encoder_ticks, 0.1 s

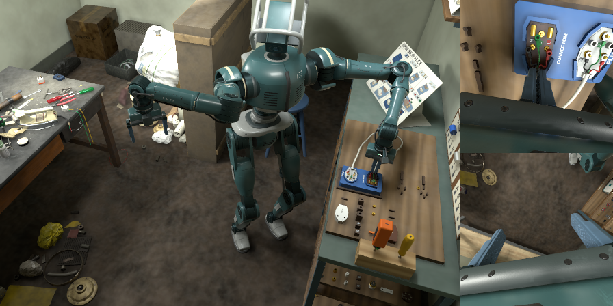R joints 113 13 70 107 64 97 55, 164 -571 345, 0 0 -100, 0 100 0, 110. L joints 95 63 -114 108 -95 70 0, 422 313 83, 1 1 -100, -72 -70 -1, 4. Torso joints 432. Base. Camera 1252 -659 1253, -68 25 -69, 35 94 0
3333,2199,2841,3260,2779,3149,2669,110,3130,2767,748,3278,969,2848,2043,4,432,0,0,2048

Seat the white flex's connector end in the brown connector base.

3333,2199,2841,3260,2779,3149,2669,110,3126,2766,747,3276,967,2844,2043,7,432,0,0,2048
